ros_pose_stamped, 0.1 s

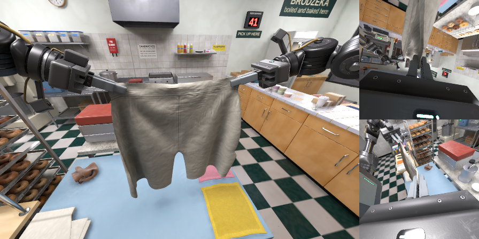R 482 -264 1564, 25 90 -34, 96 -27 0, 3. L 479 73 1564, 24 -85 -47, 96 28 0, 9. Base. Head -12 32. Camera 139 -18 1662, 83 -17 -52, -20 -98 0
right_pose: {position: {x: 0.4821, y: -0.2638, z: 1.5639}, orientation: {x: -0.654, y: -0.493, z: -0.456, w: 0.347}}
right_gripper: {position: 0.0032}
left_pose: {position: {x: 0.4789, y: 0.0732, z: 1.5644}, orientation: {x: 0.515, y: 0.686, z: -0.310, w: 0.410}}
left_gripper: {position: 0.0091}
base: {forward: 0.0000, left: 0.0000, turn_left: 0.000}
head: {pan: -0.201, tilt: 0.551}

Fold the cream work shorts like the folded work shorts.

right_pose: {position: {x: 0.4823, y: -0.2639, z: 1.5517}, orientation: {x: -0.654, y: -0.494, z: -0.456, w: 0.348}}
right_gripper: {position: 0.0000}
left_pose: {position: {x: 0.4791, y: 0.0731, z: 1.5523}, orientation: {x: 0.515, y: 0.686, z: -0.310, w: 0.410}}
left_gripper: {position: 0.0001}
head: {pan: -0.200, tilt: 0.551}
